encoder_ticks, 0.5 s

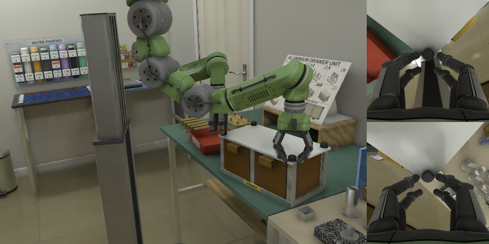R joints 26 4 40 68 119 148 113, 485 -397 179, 0 0 -100, 94 -34 0, 32, tips 18 -24 147, 18 24 147, -18 20 145, -18 -20 145. L joints -52 -31 80 57 130 135 -107, 305 -95 180, 0 0 -100, -34 -94 0, 32, tips 19 24 147, 18 -24 147, -18 -22 146, -18 22 146. Torso joints 844. Base. Camera 131 -1343 621, 3 95 -30, 100 -5 -6
2345,2096,2506,2825,3406,3737,3335,32,18,-24,147,18,24,147,-18,20,145,-18,-20,145,1452,1697,2955,2699,3526,3581,826,32,19,24,147,18,-24,147,-18,-22,146,-18,22,146,844,0,0,2048

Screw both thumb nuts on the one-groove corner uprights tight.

2324,2076,2592,2728,3480,3633,2681,33,18,-25,147,18,24,147,-18,24,146,-18,-23,146,1450,1814,2795,2791,3484,3667,1523,32,19,24,146,18,-24,146,-18,-24,147,-18,24,147,844,0,0,2048
